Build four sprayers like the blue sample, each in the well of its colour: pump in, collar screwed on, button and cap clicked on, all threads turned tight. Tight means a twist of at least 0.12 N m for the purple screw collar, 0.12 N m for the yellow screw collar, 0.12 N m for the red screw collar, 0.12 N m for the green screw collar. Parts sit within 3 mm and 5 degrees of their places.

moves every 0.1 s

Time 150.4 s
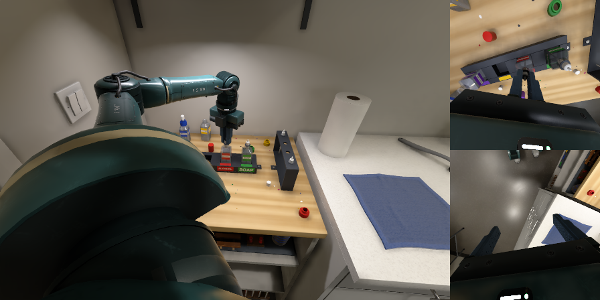C538 R597554249500600500450500587110e604511175 L504612396500600500582500443012e445549349 E560538

hold
hold
hold
L500501500501500500513
hold
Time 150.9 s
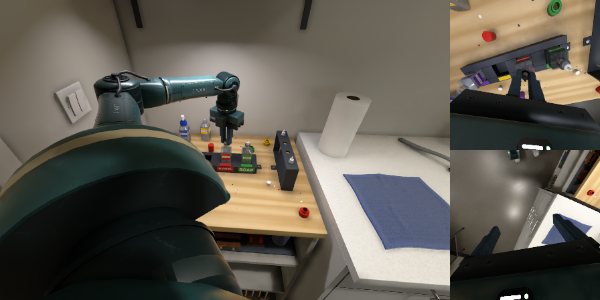C538 R597554249500600500450500587110e604511175 L504613395500600500582500443020e445549349 E560538

hold
hold
L500494500
L500484500
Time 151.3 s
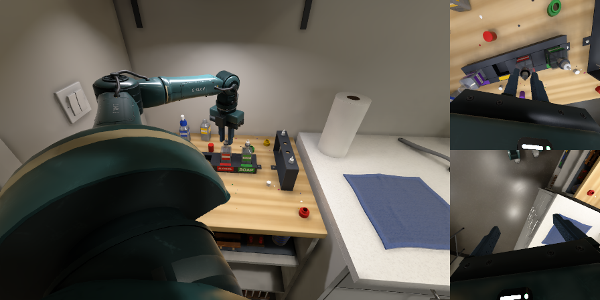C538 R597554249500600500450500587110e604511175 L504611395500600501582500443025e445549348 E560538

L505473498
L512464495
L524466489499500500503
L536476484
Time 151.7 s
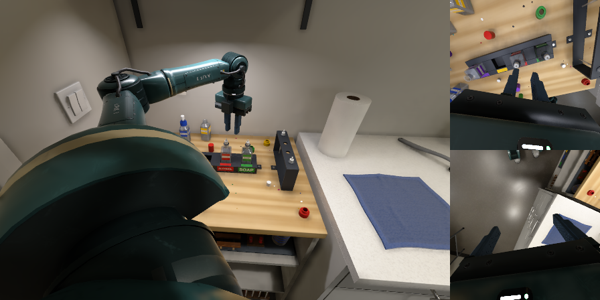C538 R597554249500600500450500587110e604511175 L511597392500600500582500443028e447549350 E560538

L545487480e528504511
L548495479e531504510
L549500478e534505509
L548505478
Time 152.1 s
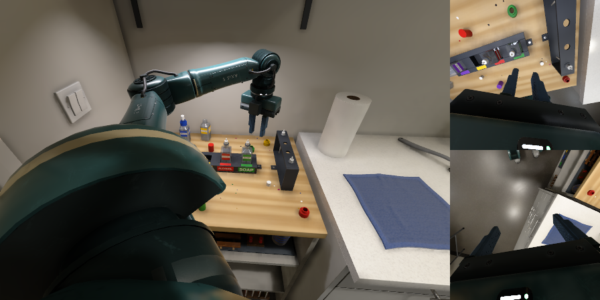C538 R597554249500600500450500587110e604511175 L531595383500600500582500443028e460551354 E560538

L548508479
L547511479
L544513480
L537513483501500500500
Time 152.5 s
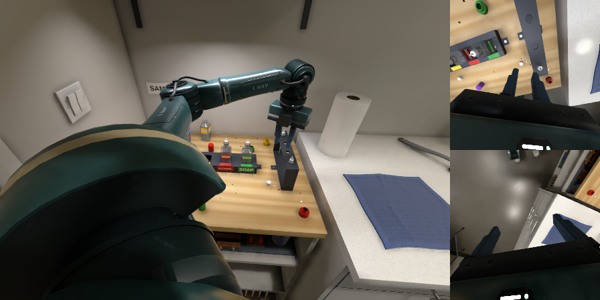C538 R597554249500600500450500587110e604511175 L551600374500600500582500443028e476554356 E560538

L528512488
L517510493
L508507496
hold
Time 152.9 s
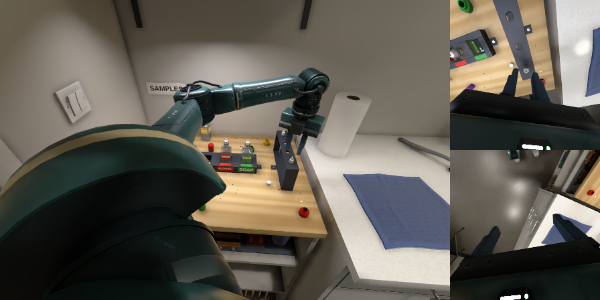C538 R597554249500600500450500587110e604511175 L557604371500600501582500443028e484556355 E560538

L501501500
L500500500
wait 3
L500508498
L500515496
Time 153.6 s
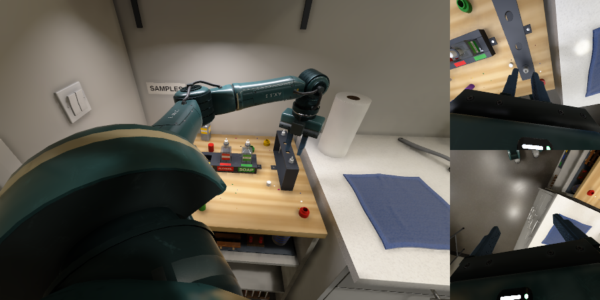C538 R597554249500600500450500587110e604511175 L557605371500600501582500443028e484557355 E560538

L500519496
L500518499
L500514500
L500508500
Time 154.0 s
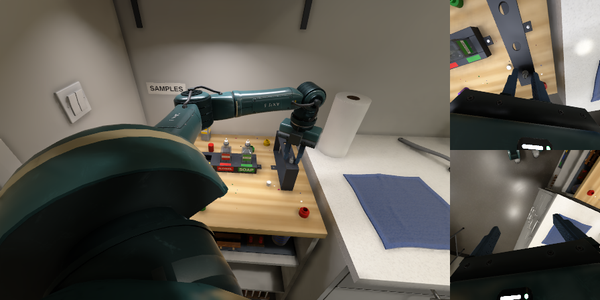C538 R597554249500600500450500587110e604511175 L557612370500600500582500443028e483559355 E560538

L500504500
hold
hold
L500500500500500500482
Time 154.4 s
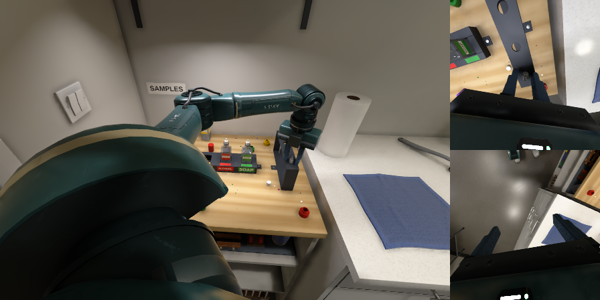C538 R597554249500600500450500587110e604511175 L557613370500600500582500443028e483560355 E560538

hold
hold
hold
hold
hold
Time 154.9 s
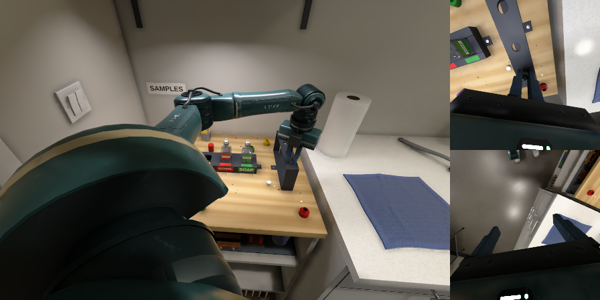C538 R597554249500600500450500587110e604511175 L557613370500600500582500443012e483560355 E560538

L500488500500500500497
L501476500
L501463500
L500455499
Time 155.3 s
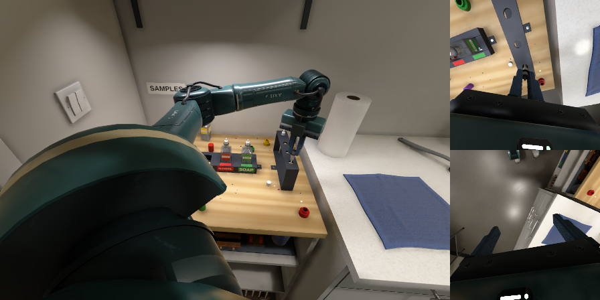C538 R597554249500600500450500587110e604511175 L557602370500600501582500443012e484557355 E560538

L499449499
L497448500
L486452504499500500500
Re500500499 L473459508e482479502
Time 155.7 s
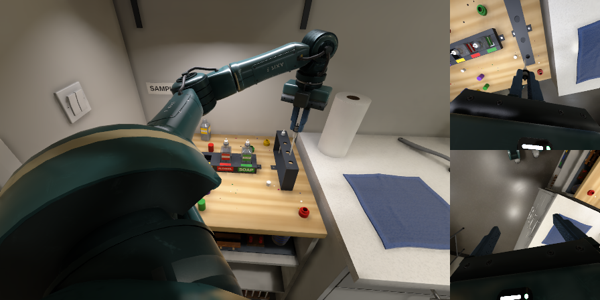C538 R597554249500600500450500587110e604511175 L553581371500600500582500443012e484550356 E560538

L460471513e468481501
L453481515
L449490515
L449495515
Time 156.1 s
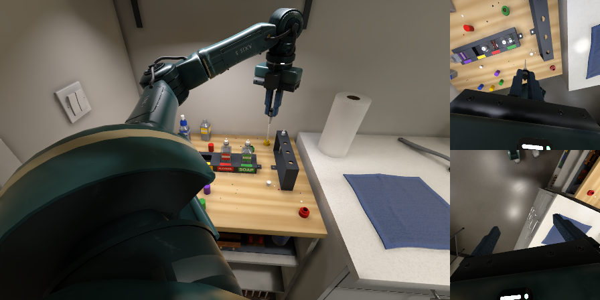C538 R597554249500600500450500587110e604511175 L536573376500600500582500443012e468545355 E560538

L448499516
L448502516
L448504516
L449506516
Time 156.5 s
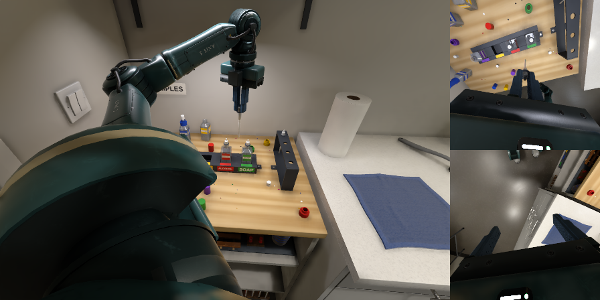C538 R597554249500600500450500587110e604511175 L511574384500600500582500443012e451546351 E560538

L449507515
L449508515
L449509515
L449511516
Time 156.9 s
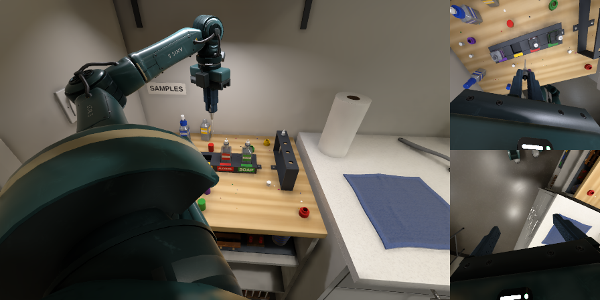C538 R597554249500600500450500587110e604511175 L489577391500600500582500443012e437545344 E560538

L449513516
L451513515
L457513513500501500500
L464513511
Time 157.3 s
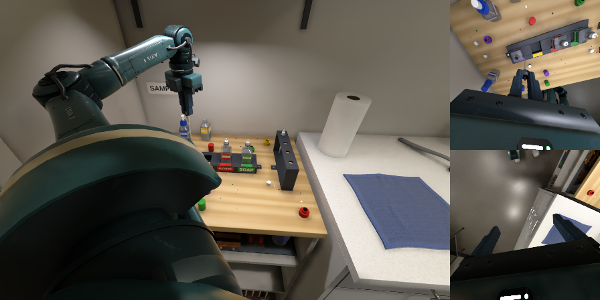C538 R597554249500600500450500587110e604511175 L469583397500600500582500442012e427544337 E560538

L476510507
L486508504
L494505502
hold
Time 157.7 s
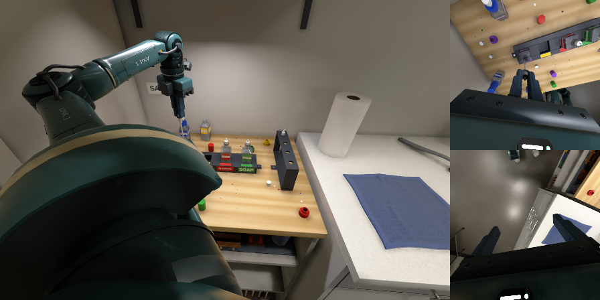C538 R597554249500600500450500587110e604511175 L464586399500600500582500442012e425544335 E560538

hold
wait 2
L501502500
L501505500
L500513500
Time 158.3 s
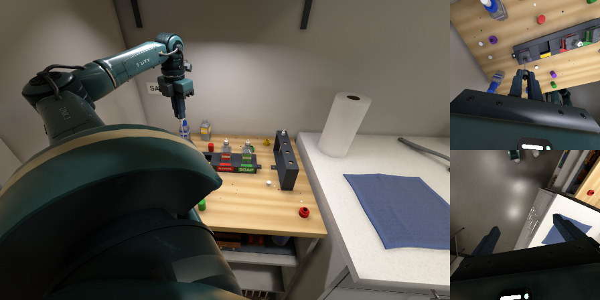C538 R597554249500600500450500587110e604511175 L464588399500600500582500442012e425544335 E560538

L500521500
L500531500e498503499
L500537500e499505500
L500537501
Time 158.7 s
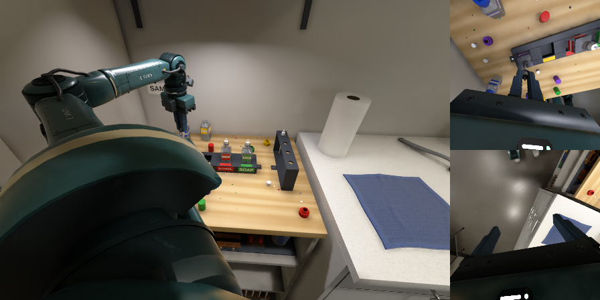C538 R597554249500600500450500587110e604511175 L464602399500600500582500442012e424545335 E560538

L499532500
L499524500
L500517500
L501510500
